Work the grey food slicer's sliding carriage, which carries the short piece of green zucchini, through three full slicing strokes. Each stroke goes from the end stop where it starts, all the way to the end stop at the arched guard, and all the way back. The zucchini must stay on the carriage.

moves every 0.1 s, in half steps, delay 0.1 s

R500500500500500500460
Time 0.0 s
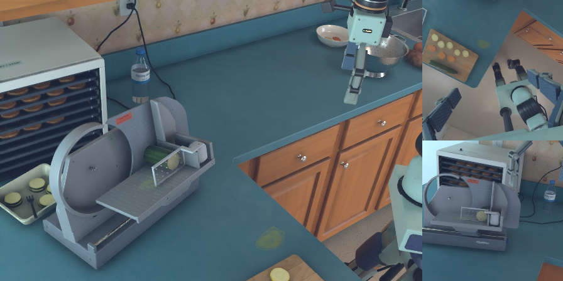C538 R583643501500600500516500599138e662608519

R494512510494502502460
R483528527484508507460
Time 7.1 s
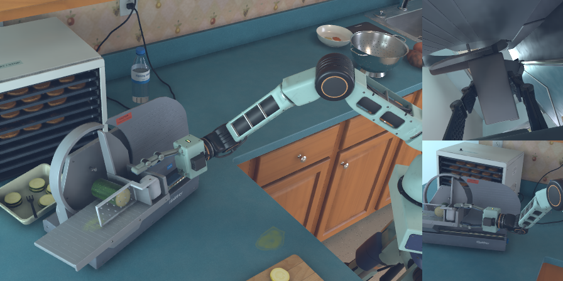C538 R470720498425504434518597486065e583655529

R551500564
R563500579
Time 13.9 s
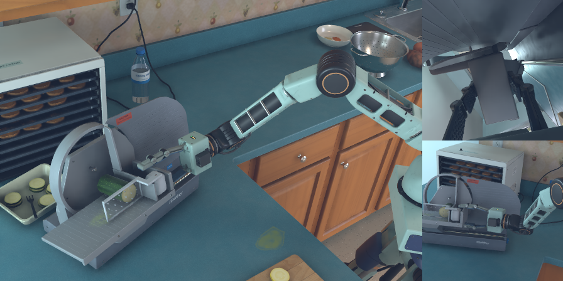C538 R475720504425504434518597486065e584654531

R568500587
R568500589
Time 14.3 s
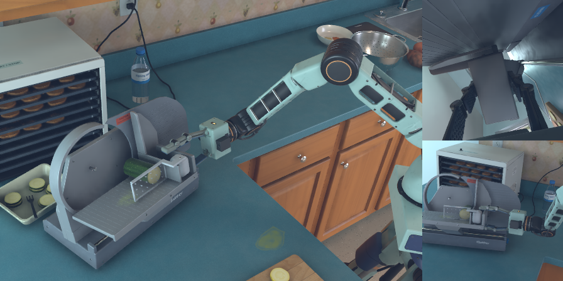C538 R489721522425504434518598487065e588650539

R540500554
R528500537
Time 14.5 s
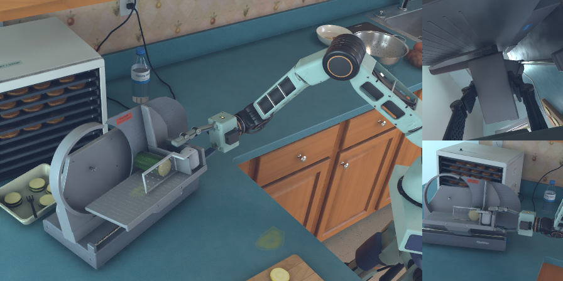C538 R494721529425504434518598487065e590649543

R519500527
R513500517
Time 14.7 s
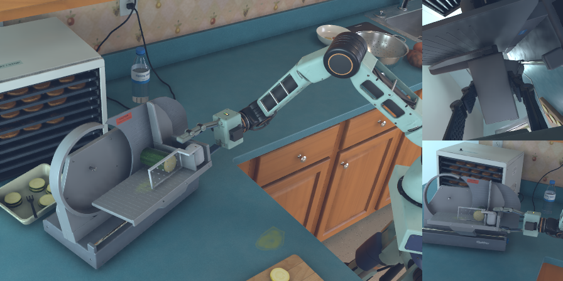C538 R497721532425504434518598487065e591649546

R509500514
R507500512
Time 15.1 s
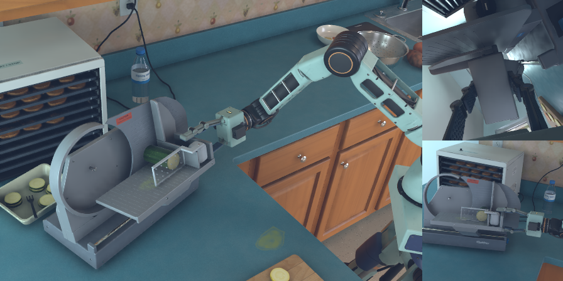C538 R498721534425504433518598487065e592648547

hold
R504500508500502498522
hold
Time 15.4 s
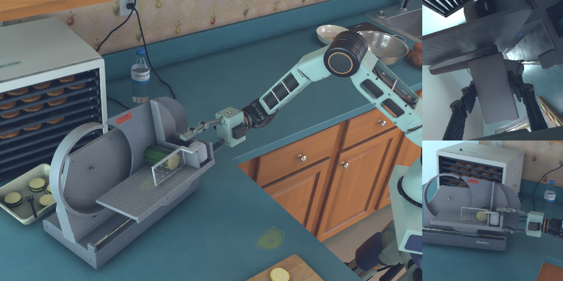C538 R498721534426504433518598487065e592649547

hold
hold
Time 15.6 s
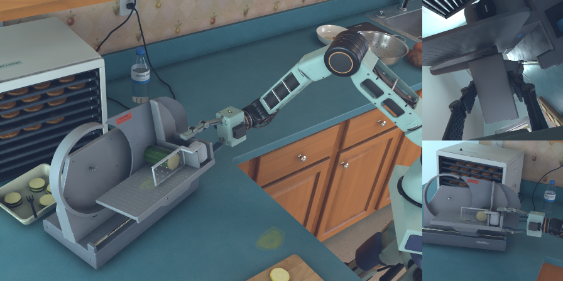C538 R499721536425505434518597487072e592648547

hold
hold
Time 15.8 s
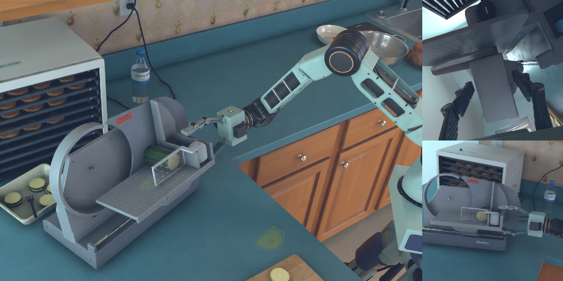C538 R499721536425505434518597486088e592648547

R508498508
R525498521e504496506
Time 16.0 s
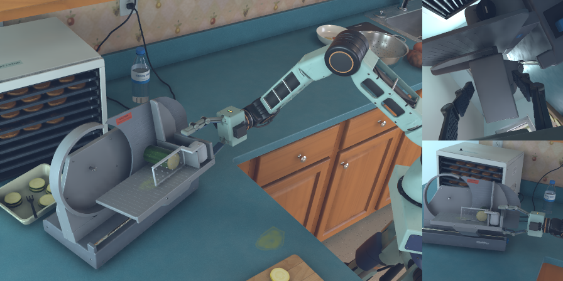C538 R499721536425505434518597486088e592648547

R548494540e511492514
R563488557
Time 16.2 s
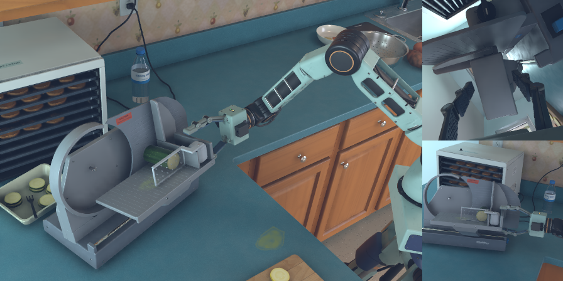C538 R501720538425505434518597486088e593647548

R569478567
R565466567
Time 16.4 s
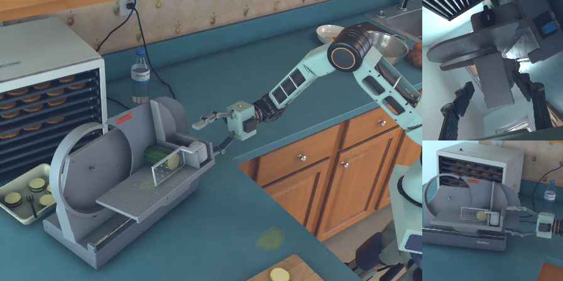C538 R508719544425505434518597487088e595646550

R552464554
R538468540
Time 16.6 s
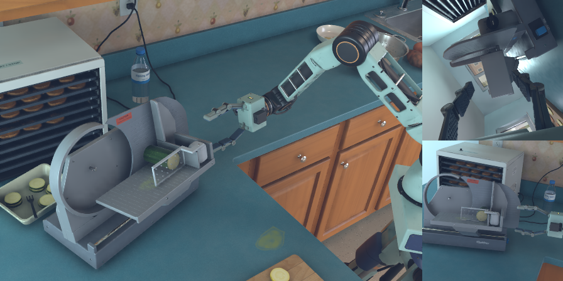C538 R515716551425505434518597487088e599643553

R521480523
hold
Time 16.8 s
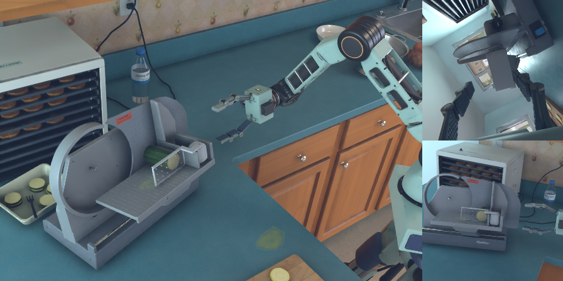C538 R520712556425505434518597487088e602641555

R500498502
hold
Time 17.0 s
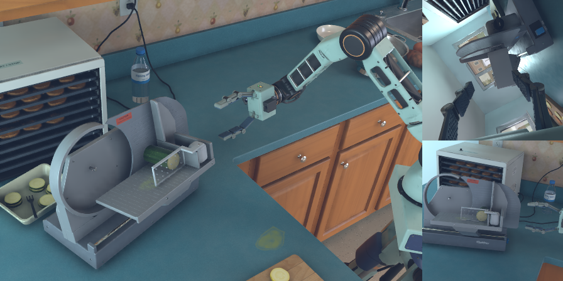C538 R521711557425505434519597487088e603640555

hold
hold
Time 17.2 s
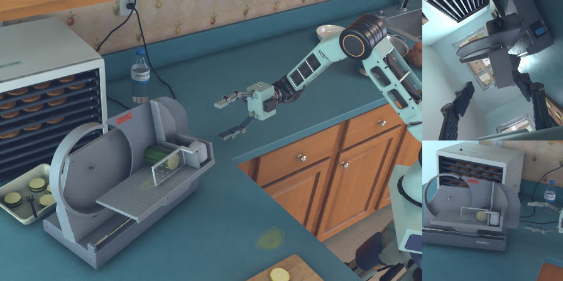C538 R521711557425505434519597487088e603640555

hold
hold
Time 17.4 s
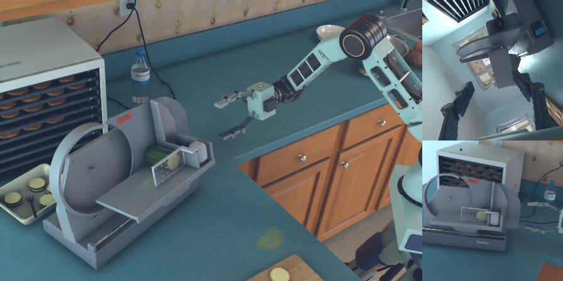C538 R521711557425505434518597487088e603640555

hold
hold
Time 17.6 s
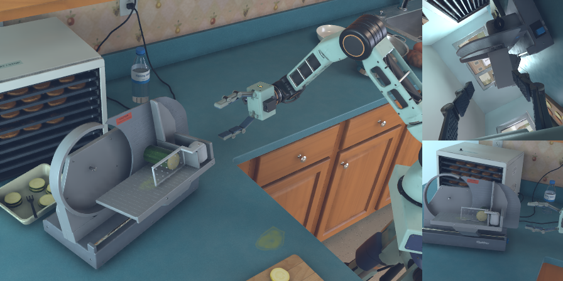C538 R521711557425505434518597487088e603641555

hold
hold
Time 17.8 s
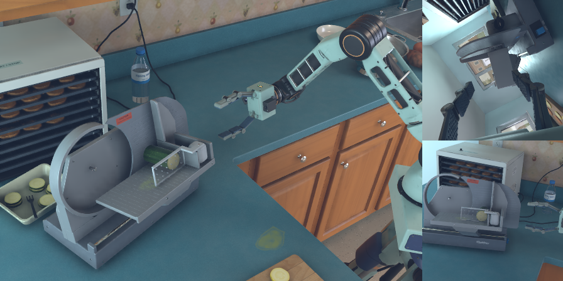C538 R521711557425505434518597487088e603641555

done
